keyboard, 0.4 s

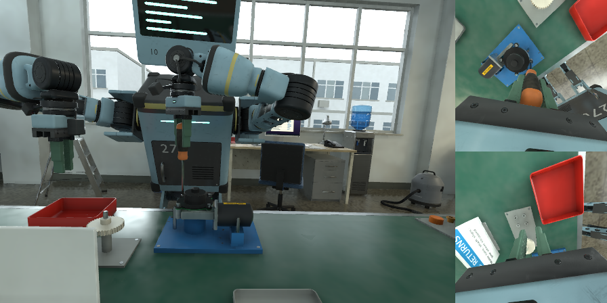R -385 131 535, 0 100 -1, -3 1 100, 19. L -121 72 626, 1 100 0, -64 0 77, 29. Base. Camera 318, 1 15 99, 100 -4 0

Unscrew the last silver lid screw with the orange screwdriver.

L> d1 r2 s2 q49 x29
